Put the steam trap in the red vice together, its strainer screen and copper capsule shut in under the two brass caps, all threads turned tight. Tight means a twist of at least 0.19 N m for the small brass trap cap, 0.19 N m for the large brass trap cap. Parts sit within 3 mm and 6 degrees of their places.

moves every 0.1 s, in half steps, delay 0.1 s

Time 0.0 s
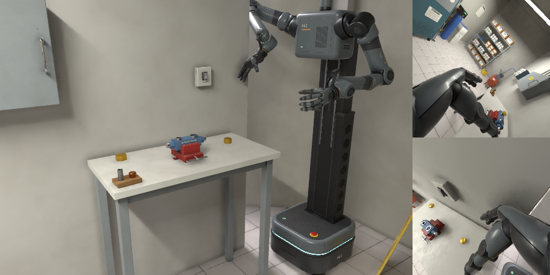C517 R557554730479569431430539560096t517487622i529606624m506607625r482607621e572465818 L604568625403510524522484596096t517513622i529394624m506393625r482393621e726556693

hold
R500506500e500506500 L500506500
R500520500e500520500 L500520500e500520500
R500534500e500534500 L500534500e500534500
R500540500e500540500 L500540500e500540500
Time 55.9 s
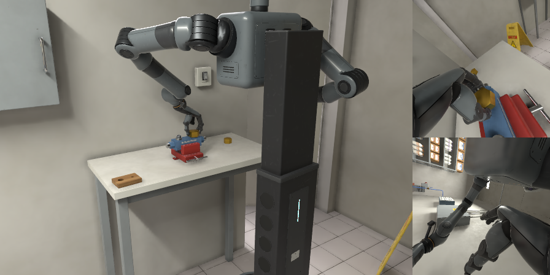C517 R536547631407511534468433433096t517487622i529606623m506607625r482607621e629545559 L482612645499600501418500443041t517483623i526424625m506426624r486457556e429508570

L497498501498538499500t502475494m500510497
L497498501500558500500t502475494i499516497
L499498502500588500500
L499498502500606500500
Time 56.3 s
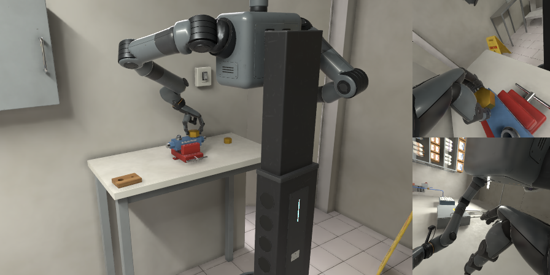C517 R535547631407511534468433433096t517487622i529606623m506607625r482607621e629545559 L482612645500600501403500475041t517482623i526424625m506425624r486457556e432518571

L500498500500610500500e559518577
L500498500500610500500
L500498500499610502500t502477495i499515497e570502575
L500498500499612502500
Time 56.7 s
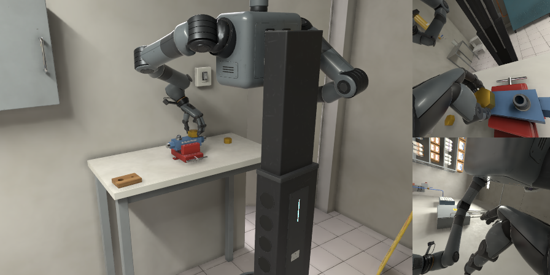C517 R535547631407511534468433433096t517487622i529606623m506607625r482607621e629545559 L482612645501600501415501553041t516482623i526424625m506425624r486457556e444524586

L500500500499612502500e562492551
L501500498501610503500
L501498498501610503500
L500498500501600503500t502478495m500509497e524482522
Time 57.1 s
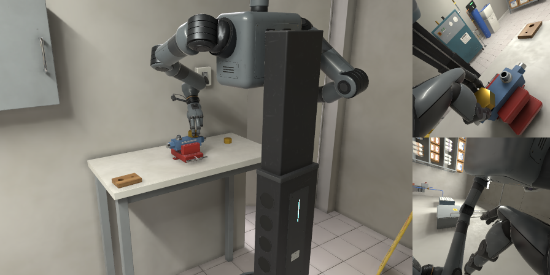C517 R536547631407511534468433433096t517487622i529606623m506607625r482607621e629545559 L482612645501600500484500599041t517482623i526424625m506425624r486457556e456523597

L500500500501582503500
L500498500501552503500
L500498500500522500500
hold
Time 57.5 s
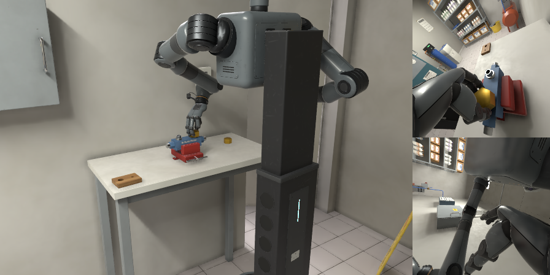C517 R536547631407511534468433433096t517487622i529606623m506607625r482607621e629545559 L482612645501600500543500590041t517482623i526424625m506425624r486457556e460520600

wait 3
Lt501485497i499511498m500506499
hold
hold
Lt501489499i499508499m500504499
L500496500t500497500i500502500m500501500
L499496502500502500500t500501500i500499500m500499500
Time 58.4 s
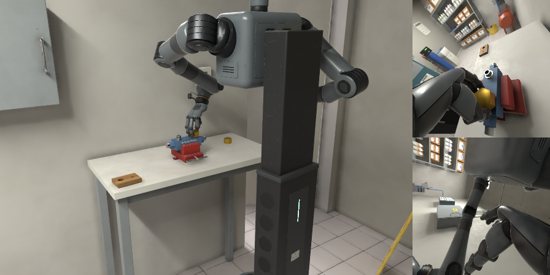C517 R535547631407511534468433433096t517487622i529606623m506607625r482607621e629545559 L482612645501600499545500589042t517483623i526424625m506425624r486457556e459520600

L499498502500498500500t500501500i500499500m500499500
L500498500501472503500t500502500i500498500m500498500
L500498500499442502500t500502500i500498500m500498500
L497500501500416500500t500505500i500496500m500495500r500501502e489512489
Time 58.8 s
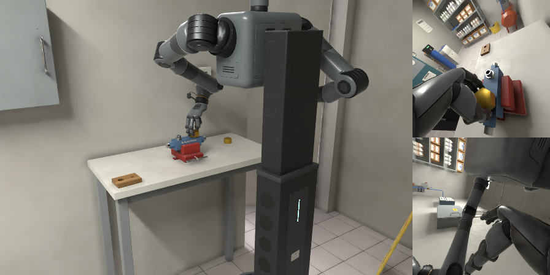C517 R536547631407511534468433433096t517487622i529606623m506607625r482607621e629545559 L482612645500600500537500593046t516485624i526422625m506423625r486457556e459520600

L497502501501398498500t500503500r500502506
L498500499498390499500i500499500r500503506e463510469
L496500499498388499500r500502506
L498498499500390500500r500501505e439504447
